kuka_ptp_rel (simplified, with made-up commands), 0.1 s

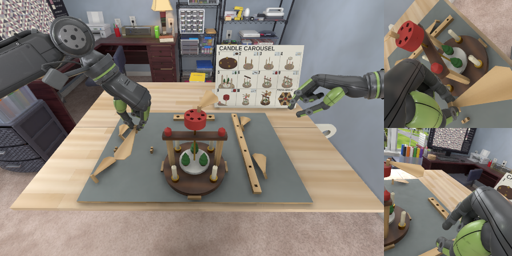R joints 78 76 -61 94 134 -62 -23, 472 -284 239, -2 55 -84, 72 59 37, 4, tips 15 34 124, 15 61 126, 6 44 74, -10 40 66, -21 39 59. L joints 102 47 -81 98 117 -83 -41, 442 152 206, 6 16 -99, 7 98 16, 0, tips 15 -38 124, 16 -55 125, 7 -45 63, -10 -42 57, -21 -41 51. Torso joints 423. Base. Head 0 42. Camera 107 -2 499, 74 0 -67, 0 -100 0

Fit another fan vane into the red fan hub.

R: GRIP(4.1)
L: PTP_REL {A1 0.94, A2 -3.08, A3 1.62, A4 -3.38, A5 2.81, A6 -2.63, A7 -1.18}
L: GRIP(0.5)
L: SET_thumb({thumb_x -1.0, thumb_y 4.0, thumb_z 1.0})
L: SET_index({index_x -1.0, index_y -3.9, index_z 0.9})
